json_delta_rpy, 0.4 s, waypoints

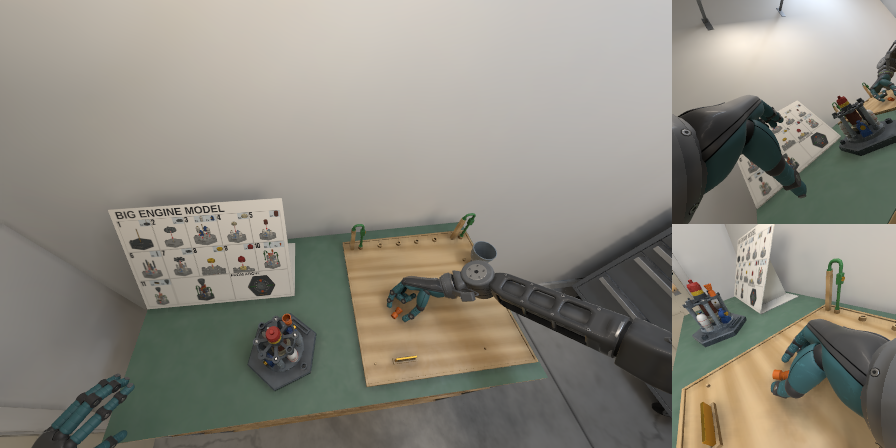R 459 -210 32, -43 56 -71, 79 61 1, 22, tips 15 21 125, 15 72 125, 6 43 74, -10 40 66. L 299 376 149, 64 -42 -64, -55 34 -76, 96, tips 15 12 123, 21 -106 124, 4 -106 125, -13 -107 122. Base. Camera 235 -9 722, 62 -8 -78, -12 -99 0

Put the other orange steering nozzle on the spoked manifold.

{"right": {"position": {"x": -0.2, "y": 0.0, "z": -10.8}, "grip": 0.11, "thumb": {"thumb_x": 0.1, "thumb_y": 9.0, "thumb_z": 0.1}, "index": {"index_x": 0.1, "index_y": -8.1, "index_z": 0.1}, "middle": {"middle_x": 0.0, "middle_y": 0.0, "middle_z": 0.1}, "ring": {"ring_x": -0.2, "ring_y": 0.0, "ring_z": -0.7}}, "left": {"position": {"x": -0.2, "y": -0.2, "z": -0.1}}, "base": {"forward": -0.2, "left": 0.0, "turn_left": 0.0}}
